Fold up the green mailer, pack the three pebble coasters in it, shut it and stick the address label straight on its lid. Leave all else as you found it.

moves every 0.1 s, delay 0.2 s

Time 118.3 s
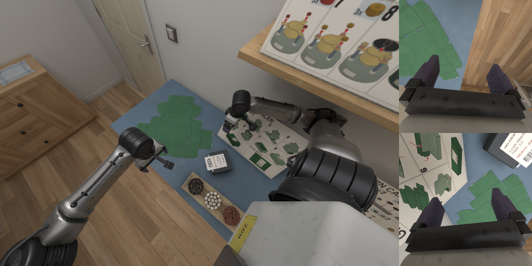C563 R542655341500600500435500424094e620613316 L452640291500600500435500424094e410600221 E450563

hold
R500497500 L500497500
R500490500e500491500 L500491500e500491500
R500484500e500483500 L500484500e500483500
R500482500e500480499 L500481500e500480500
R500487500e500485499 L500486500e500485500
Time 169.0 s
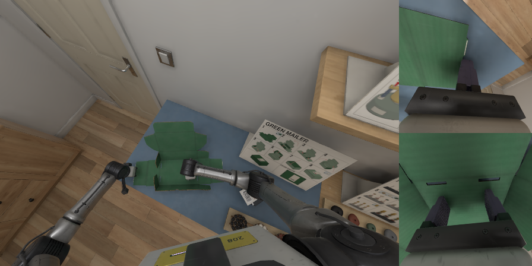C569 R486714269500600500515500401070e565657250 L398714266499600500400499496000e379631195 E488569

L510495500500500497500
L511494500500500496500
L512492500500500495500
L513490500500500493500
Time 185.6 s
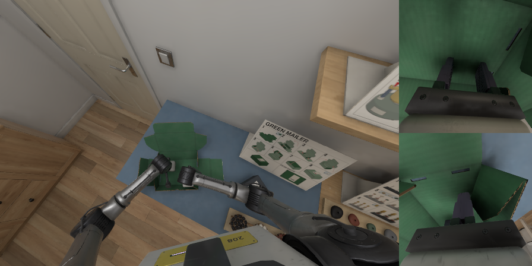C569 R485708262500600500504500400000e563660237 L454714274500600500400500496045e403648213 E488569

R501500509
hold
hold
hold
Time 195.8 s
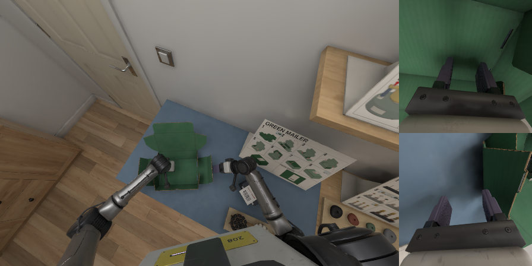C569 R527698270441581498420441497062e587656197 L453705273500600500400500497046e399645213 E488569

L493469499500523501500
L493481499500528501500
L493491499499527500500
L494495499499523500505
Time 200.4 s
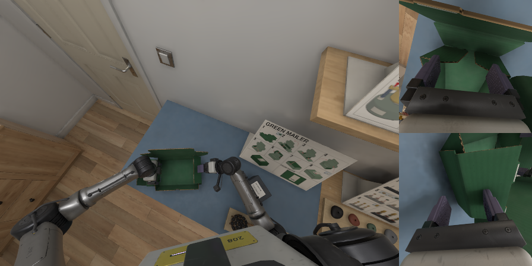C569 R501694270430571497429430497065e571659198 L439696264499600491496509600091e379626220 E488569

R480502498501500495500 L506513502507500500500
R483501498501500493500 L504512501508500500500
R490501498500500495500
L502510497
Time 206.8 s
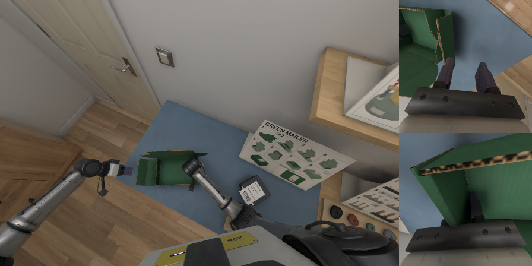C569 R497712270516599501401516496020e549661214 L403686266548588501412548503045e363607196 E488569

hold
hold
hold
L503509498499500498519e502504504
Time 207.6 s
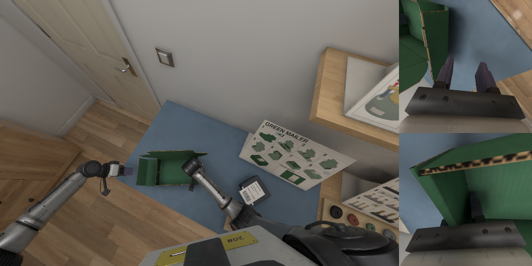C569 R497712270516599501401516496020e549661214 L405695266556583502417556496045e366612197 E488569

L524495500500500495500
R501509497500500499500 L526487501500500495500
L529489500500500494500
L532492500500500494500
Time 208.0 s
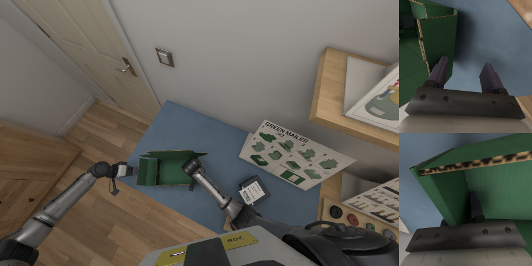C569 R497712270516599501401516496020e549661214 L415696266563578503422563497064e368617198 E488569

L534495500500500495500
L534499500500500495500
L532503500500500496500
L531504500
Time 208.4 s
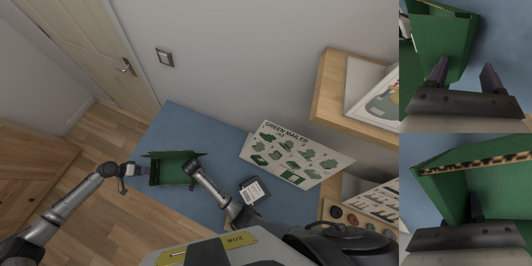C569 R497712270516599501401516496020e549661214 L429693267569573503428569497064e371620198 E488569

L529503500500500502500
L525502500500500505500
L520501500500500507500
L512501500500500506500e501501508
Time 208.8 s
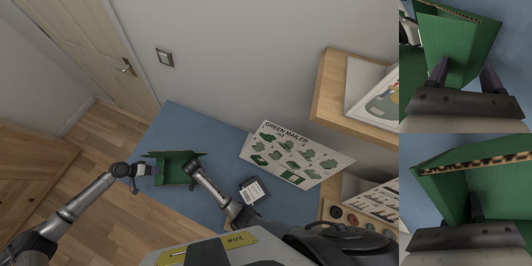C569 R497712270516599501401516496020e549661214 L441695267568574503427568496064e374625201 E488569

hold
hold
hold
L501502499499501507500
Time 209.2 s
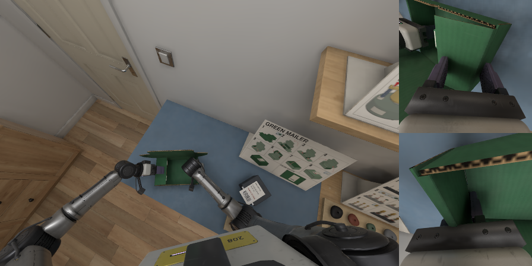C569 R497712270516599501401516496021e549661214 L444694268564577503423564497064e375625203 E488569

L502504499499501514494
L502505499499500518500
L501507499499500518491
L500508499499500518500
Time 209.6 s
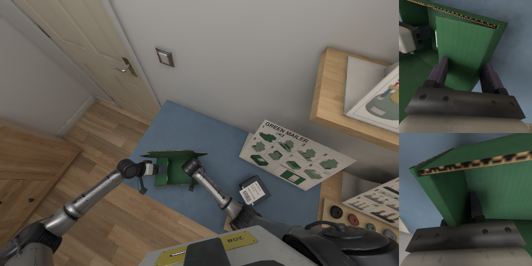C569 R497712270516599501401516496021e549661214 L445696268550586502414550496064e375625206 E488569

L500510499499500518486
L501510499499500518500
L502512499500500517486
L500514499500500516500
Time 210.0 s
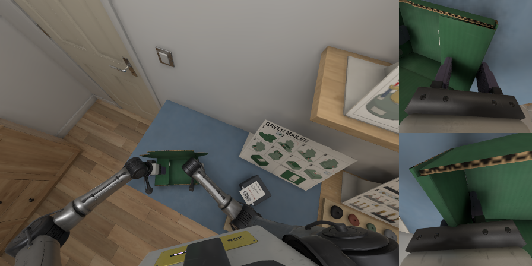C569 R497712270516599501401516496021e549661214 L444698268525597501403525496049e379629211 E488569

L501515499499501514481
L500516498499500510500
L501517498500500505490
L500515497500500501490
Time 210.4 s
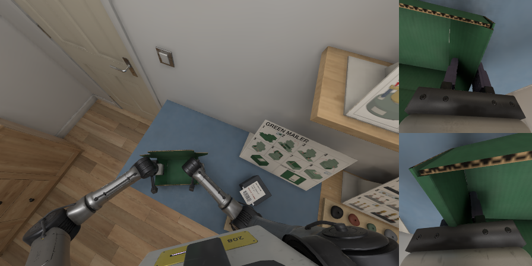C569 R497712270516599501401516496021e549661214 L441703268503600500400503496025e383632214 E488569

L498512497499500499490
L497512497499500499500
L496512497500500500494
L496512497500500501500
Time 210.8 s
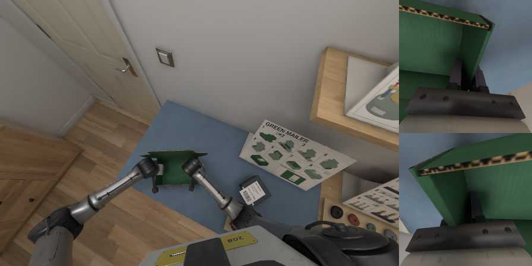C569 R497712270516599501401516496021e549661214 L440706268500600500400500496017e384633214 E488569

L497514497
L497514497
L497514497499500500493
L497510497499500500487
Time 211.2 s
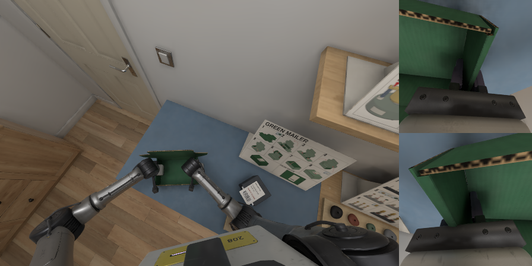C569 R497712270516599501401516496021e549661214 L439709268500600501400500496013e385634214 E488569

hold
hold
hold
hold
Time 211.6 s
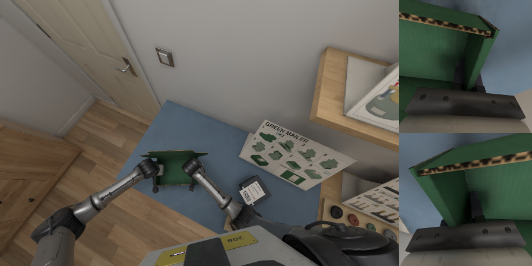C569 R497712270516599501401516496021e549661214 L439710268500600501400500496009e385634214 E488569

L498508497499500500507
L499510497
L499512497
L499514497
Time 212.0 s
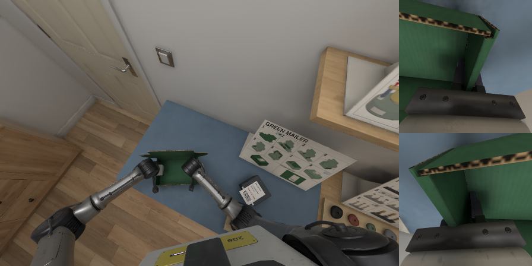C569 R497712270516599501401516496021e549661214 L439710268500600501400500496009e385634214 E488569

L499514497499500501510
L498512497499500505500
L497510497500500509500
L497511497499500512500
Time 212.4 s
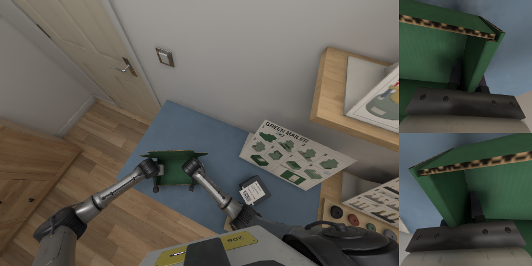C569 R497712270516599501401516496021e549661214 L439711268497600500400497496019e386635215 E488569

L498511497499500512500
L498511497500500509500
hold
hold
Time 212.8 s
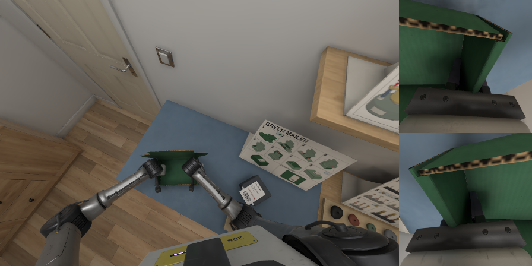C569 R497712270516599501401516496021e549661214 L438711268485599500401485496021e388636217 E488569

L498510497
L498508497e502501503
L498506497
L498505498500499502492
L498505498
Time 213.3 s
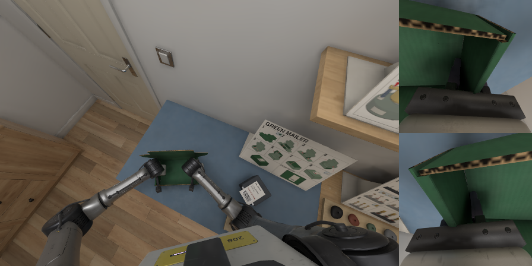C569 R497712270516599501401516496021e549661214 L438711268484599499401484497020e388636218 E488569

hold
L498505498500500502500
L499506498
hold
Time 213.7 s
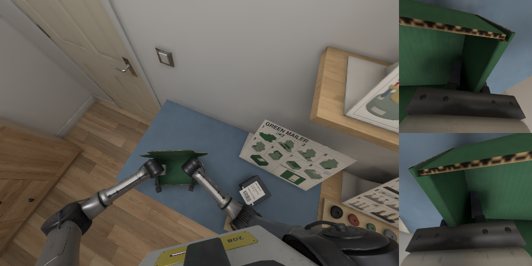C569 R497712270516599501401516496021e549661214 L438711268484599499401484496017e388636218 E488569

L499506498500500502493
L499506498500500502504
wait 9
L499507498500500502507
L499509498
L499510498
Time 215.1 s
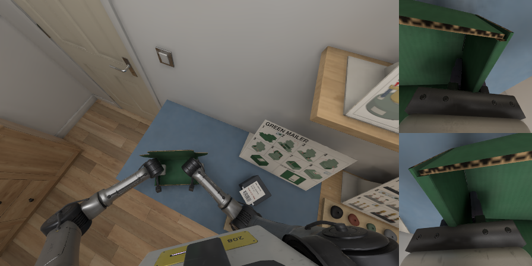C569 R497712270516599501401516496021e549661214 L438711268484599499401484496017e388636218 E488569

L499511498500500502510
L499512498
hold
L499510498
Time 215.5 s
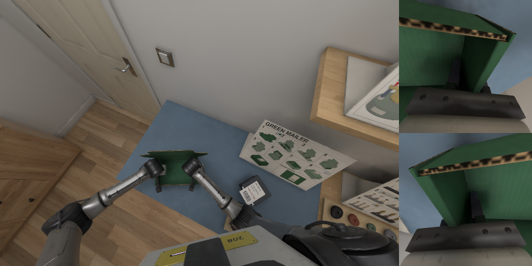C569 R497712270516599501401516496021e549661214 L438712268483599499402483496027e389636218 E488569

hold
L500510498500500501497
hold
hold
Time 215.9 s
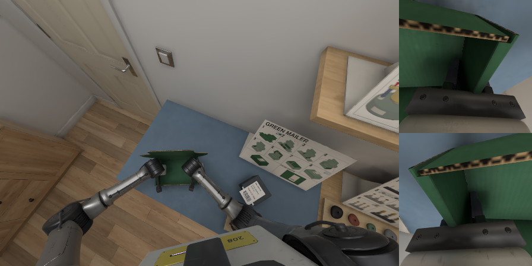C569 R497712270516599501401516496021e549661214 L438712268483599499402483496027e389636218 E488569

hold
hold
hold
hold
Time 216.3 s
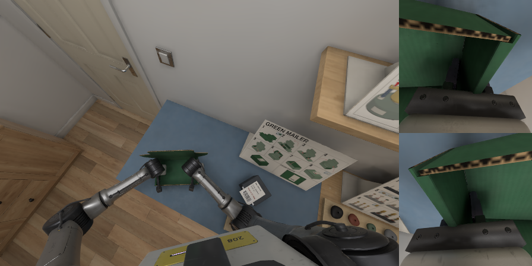C569 R497712270516599501401516496021e549661214 L438712268483598500402483496027e389637218 E488569

L499510497500500500497
hold
L499510497500500501497
hold
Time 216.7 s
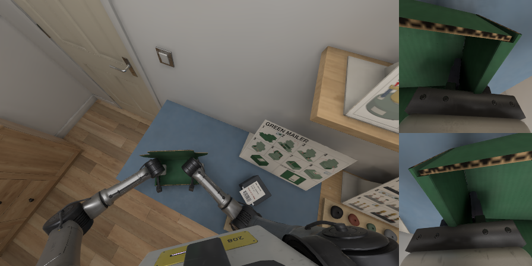C569 R497712270516599501401516496021e549661214 L438712268483599499402483496021e389636218 E488569

hold
R501504497500500499506 L499505497500500500508
R501499497500500499510 L500499497500500500512
R501494498500500501500 L500495497500500498500
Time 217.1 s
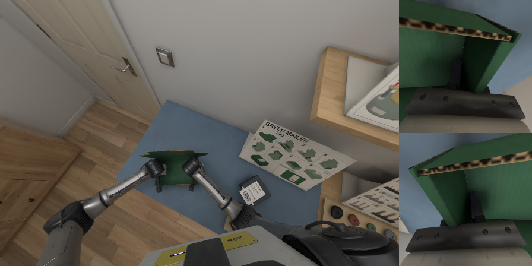C569 R497712270516599501401516496021e549661214 L438712268482598499402482496019e389637218 E488569

R500490499500500504500 L501491497500501496500
R499491500500500506500 L501490499500500493500
R499493500500500507500 L501493500500500492500
R499497500500500505500 L500497500500500495500
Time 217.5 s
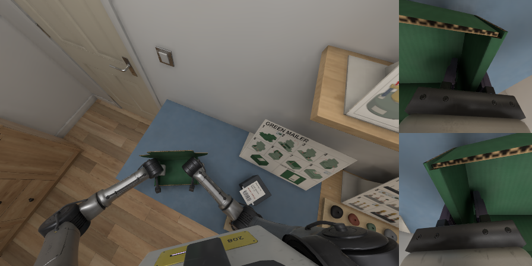C569 R497708270511599501401511496031e550661212 L438708268488599500401488496031e386635217 E488569

L500499500500500498500
hold
hold
hold
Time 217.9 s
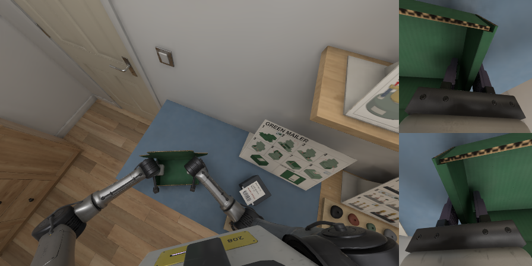C569 R497707270507600501400507496031e551661211 L438707267493600500400493496031e385634215 E488569

R501500500
L500501501
L500502501
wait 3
R500499500 L500499500
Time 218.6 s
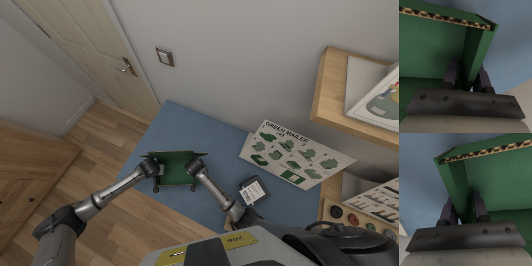C569 R497707270507600501400507496031e551661211 L438707268493600500400493496031e385634216 E488569

R500494500e501493501 L500493500e500492501
R499486500e501485501 L500486500e500484501
R499479500e500479501 L500479501e500479501
R500475500e500479500 L500475500e499478500
R500475500e500479499 L500475500e498477500
